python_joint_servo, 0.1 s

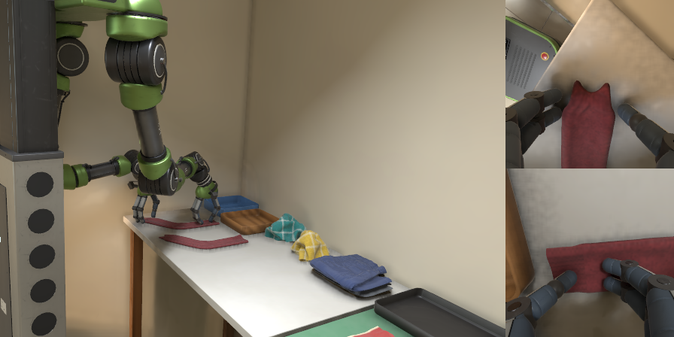R joints -38 22 71 -31 -67 -126, 563 84 820, 0 0 -100, -98 18 0, 28, tips 0 -23 146, 12 22 146, -12 22 146. L joints -2 -20 118 -17 -62 -154, 397 238 818, 0 0 -100, 93 36 0, 62, tips 0 40 145, 12 -39 147, -12 -39 146. Torso joints 655. Base. Camera -501 -1237 1376, 69 70 -20, 72 -69 6
right.servo_j([-0.656, 0.386, 1.240, -0.546, -1.176, -2.203])
right.gripper.move(0.028)
right.move_thumb(0.000, -0.023, 0.146)
right.move_index(0.012, 0.022, 0.146)
right.move_middle(-0.012, 0.022, 0.146)
left.servo_j([-0.035, -0.351, 2.063, -0.291, -1.076, -2.680])
left.gripper.move(0.062)
left.move_thumb(0.000, 0.040, 0.145)
left.move_index(0.012, -0.039, 0.147)
left.move_middle(-0.012, -0.039, 0.146)
torso.move(0.655)
base.move(0.000, 0.000, 0.000)

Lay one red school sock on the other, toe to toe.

right.servo_j([-0.655, 0.385, 1.232, -0.548, -1.167, -2.198])
right.gripper.move(0.029)
right.move_thumb(0.000, -0.024, 0.145)
right.move_index(0.012, 0.023, 0.146)
right.move_middle(-0.012, 0.023, 0.146)
left.servo_j([-0.035, -0.351, 2.055, -0.293, -1.068, -2.677])
left.move_index(0.012, -0.040, 0.147)
